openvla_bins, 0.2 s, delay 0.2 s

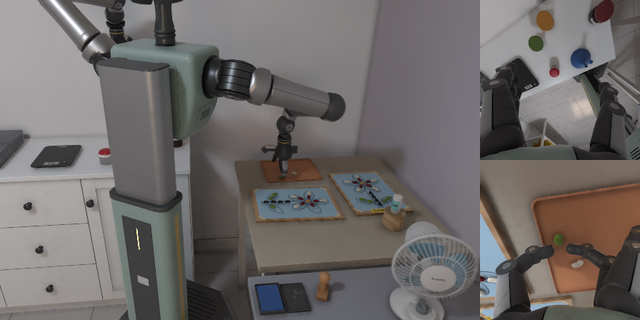R 185 59 1726, -1 88 47, -8 -47 88, 17, tips 0 -18 129, 23 103 129, 0 17 131, -23 103 129. L -514 -386 1706, -1 90 44, 91 19 -37, 126, tips 0 76 145, 23 -74 147, 0 -74 147, -23 -74 147. Base. Camera 839, 1 -90 -44

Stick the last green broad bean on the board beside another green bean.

128 134 131 128 128 128 34 128 128 128 128 128 128 128 128 128 128 128 128 128 128 128 128 128 128 255 128 128 128 128 128 128 128 128 128 128 128 128 128 128 128
